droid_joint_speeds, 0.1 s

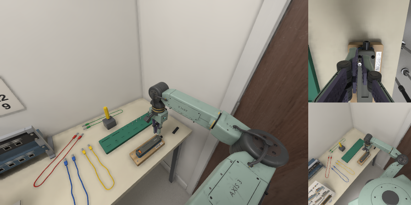R joints 79 96 -80 111 -81 97 -81, 646 -176 83, 0 0 -100, -91 -41 0, 5. Torso joints 619. Base. Camera 240 -27 567, 79 -25 -57, -30 -95 0

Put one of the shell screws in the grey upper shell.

[-0.03, -0.01, -0.02, -0.03, -0.02, -0.01, 0.00, 1.00, 0.000, 0.000, 0.000, 0.00]
